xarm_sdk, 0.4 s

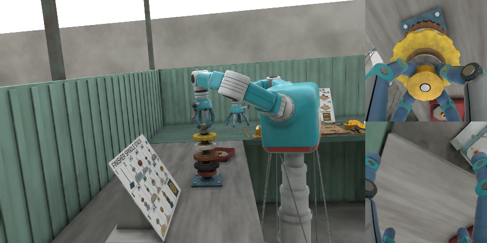R 393 -352 915, 1 0 -100, 1 100 0, 126, tips 0 -73 123, 73 0 123, 0 72 123, -72 0 123. L 343 356 1047, -1 0 -100, 73 68 -1, 33, tips 0 23 123, 24 0 123, 0 -23 123, -22 0 122. Base. Camera -199 1695 1324, 43 -89 -17, -90 -42 -7
right.set_servo_cartesian([393.3, -351.6, 914.7, 179.9, 0.5, 179.5])
right.set_gripper_position(850)
right.move_thumb(0.0, -73.1, 123.1)
right.move_index(72.7, 0.0, 123.2)
right.move_middle(0.0, 72.4, 123.3)
right.move_ring(-72.4, 0.0, 123.4)
left.set_servo_cartesian([343.2, 356.3, 1047.4, -179.4, -0.3, 132.8])
left.set_gripper_position(221)
left.move_thumb(0.0, 22.9, 122.8)
left.move_index(24.1, 0.0, 122.7)
left.move_middle(0.0, -23.3, 122.7)
left.move_ring(-22.2, 0.0, 121.9)
base.move(0.0, 0.0, 0.0)

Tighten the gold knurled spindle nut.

right.set_servo_cartesian([393.8, -351.5, 914.6, 179.9, 0.4, 179.5])
right.move_thumb(0.0, -73.0, 123.1)
right.move_index(72.2, 0.0, 123.3)
right.move_middle(0.0, 72.3, 123.4)
right.move_ring(-72.3, 0.0, 123.4)
left.set_servo_cartesian([343.8, 356.1, 1048.0, -179.7, 0.4, 78.0])
left.set_gripper_position(119)
left.move_thumb(0.0, 2.0, 111.8)
left.move_index(-5.9, 0.0, 105.7)
left.move_middle(0.0, 7.7, 104.7)
left.move_ring(4.7, 0.0, 105.9)
